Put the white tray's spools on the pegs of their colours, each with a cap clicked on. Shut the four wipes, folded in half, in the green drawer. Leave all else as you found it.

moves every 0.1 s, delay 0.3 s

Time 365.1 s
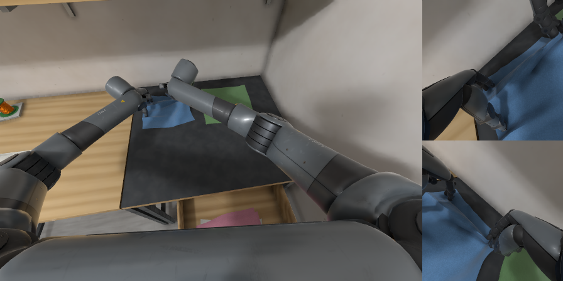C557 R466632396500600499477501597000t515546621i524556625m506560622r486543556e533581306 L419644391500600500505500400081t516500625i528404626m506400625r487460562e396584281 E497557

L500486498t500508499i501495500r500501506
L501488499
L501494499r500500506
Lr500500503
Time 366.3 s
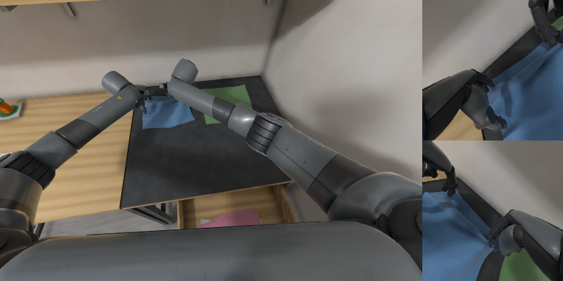C557 R466632395500600499477501597000t515546621i524556625m506560622r486543556e533580305 L419639390500600500506500400071t517496624i528408624m506409625r487460567e394583280 E497557

Lt500497500
Lt500488499i500506500m500507499r500499498
Lt500498500i500502500m500502500r500499500
Lt500490499i499507500m500506499r500500498
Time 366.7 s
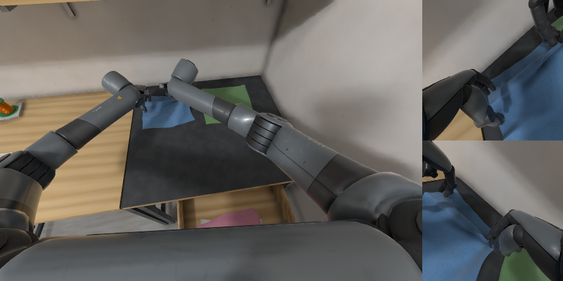C557 R466632395500600499477501597000t515546621i524556625m506560622r486543556e533580305 L419639390500600500506500400054t517488624i527418625m506417625r487460567e394583280 E497557

Lt500505500i500499500m500498500r500500501
hold
Lr500500501
hold
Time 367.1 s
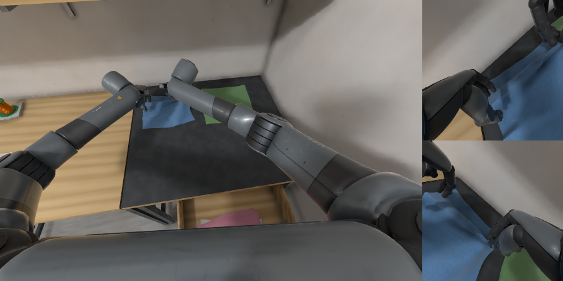C557 R466632395500600499477501597000t515546621i524556625m506560622r486543556e533580305 L419639390500600500506500400041t517480623i526423625m506423624r487460566e394583280 E497557

hold
L501501499
L502502498
L502504497
L502505497
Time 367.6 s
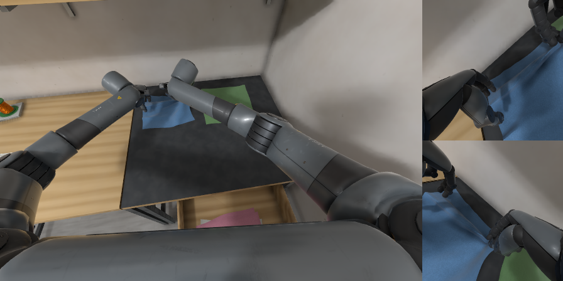C557 R466632395500600499477501597000t515546621i524556625m506560622r486543556e533580305 L419639390500600500506500400050t517486623i527420625m506420624r487460567e394583280 E497557

L501505497
L501505498
L500506499
L500506500
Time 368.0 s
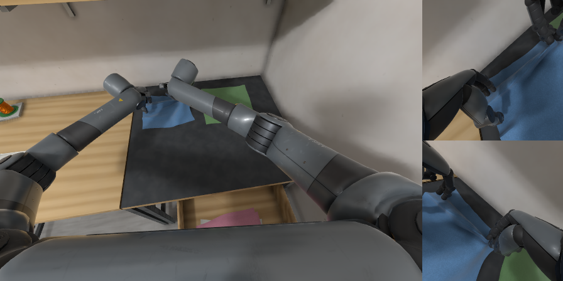C557 R466632395500600499477501597000t515546621i524556625m506560622r486543556e533580305 L420641389500600500506500400050t517486623i527420625m506420624r487460567e394584279 E497557

L500504500
L500503500
hold
hold
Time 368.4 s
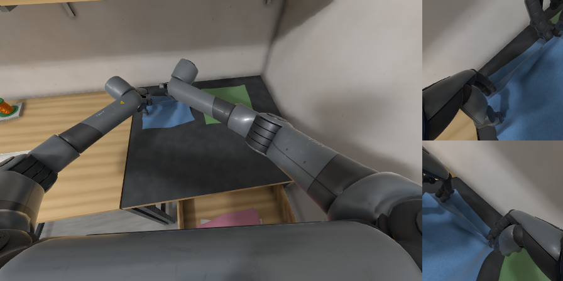C557 R466632395500600499477501597000t515546621i524556625m506560622r486543556e533580305 L420643389500600500506500400050t517486623i527420625m506420624r487460567e394585279 E497557

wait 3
L501500500
L501501500
L500503500
L500503500
L500503500
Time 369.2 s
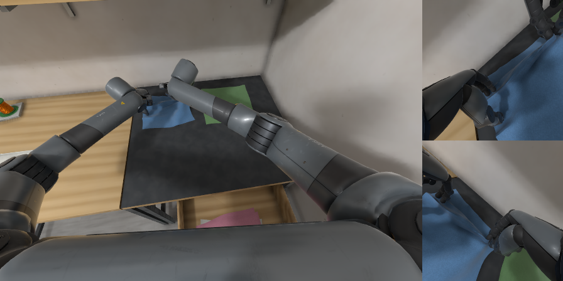C557 R466632395500600499477501597000t515546621i524556625m506560622r486543556e533580305 L420644389500600500506500400050t517486623i527420625m506420624r487460567e395585279 E497557

hold
Li500499500
L500504499m500500501
hold
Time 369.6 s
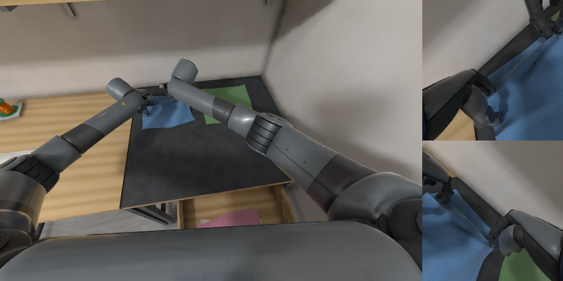C557 R466632396500600500477501597000t515546621i524556625m506560622r486543556e533581306 L420644389500600500506500400049t517486623i527421625m506420624r487460567e395585279 E497557

hold
Lt500500501m500499501
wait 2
Lt500496500i500504500m500504500
L500504500t500495500i500505500m500505500
Lm500505500
L500504499i500505500m500506500
Lt500495500i500505500
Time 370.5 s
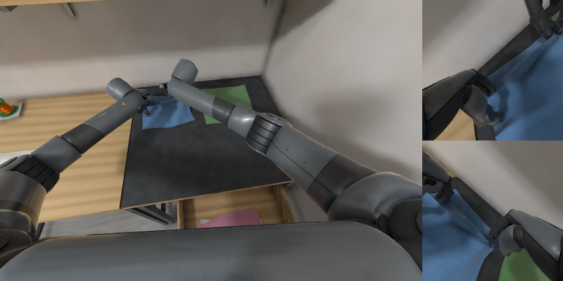C557 R466632396500600499477501597000t515546621i524556625m506560622r486543556e533581306 L420644389500600500506500400048t517486624i526422625m506421625r487460567e395585279 E497557

Li500505500m500501499
Lt500494499i500505500
Li500505500
L499503500t501494499i500505500
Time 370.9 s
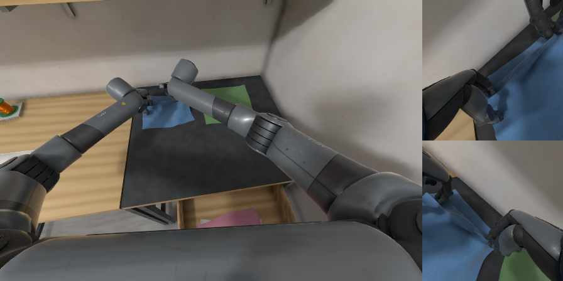C557 R466632396500600499477501597000t515546621i524556625m506560622r486543556e533580306 L420644389500600501506501400041t517483624i526428625m506424625r487460567e395585279 E497557

Lt500495500i499506500
Li499506500
L499504498t500497500i499507499
Lt500496500i500503499
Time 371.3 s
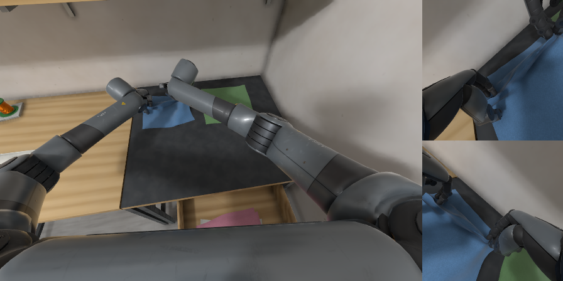C557 R466632395500600499477501597000t515546621i524556625m506560622r486543556e533580305 L420644389500600500506500400034t517478623i525431625m506424624r487460567e395585279 E497557

Lt500496500
Lt500496500
Lt500496500i500501500
Lt500496500
Lt500496500
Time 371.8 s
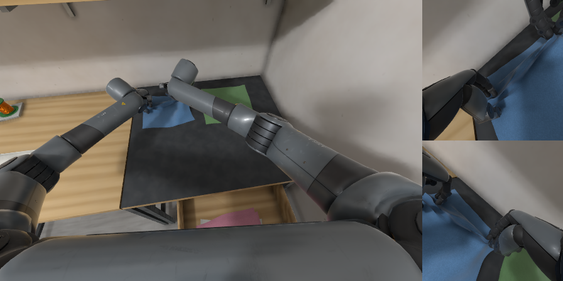C557 R466632396500600499477501597000t515546621i524556625m506560622r486543556e533580306 L420644389500600501506501400029t517474624i525434625m506424624r487460567e395585279 E497557

Lt500495500
L499504500t500494500
Lt500496500
L499504500t501488497i499507499m500505500r500500499
L499503500t502477492i499513497m500511498r500500497
Lt504466486i499517494m500515496
Li499514495m500513496r500500497
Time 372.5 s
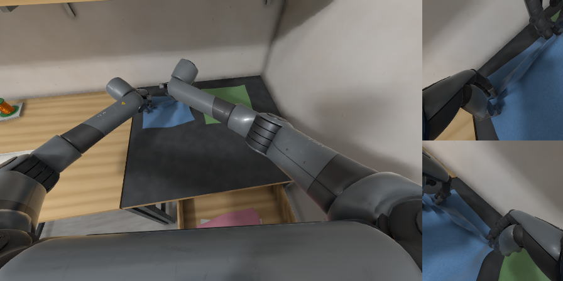C557 R466631396500600500477500597000t515546621i524556625m506560622r486543556e533581306 L420644389500600500506500400026t517472625i525434625m506424624r487460567e395585280 E497557

L500502500r500500497
Li499513495
Lt503482491m500504499r500500497
Lt503482491i499514495r500500497
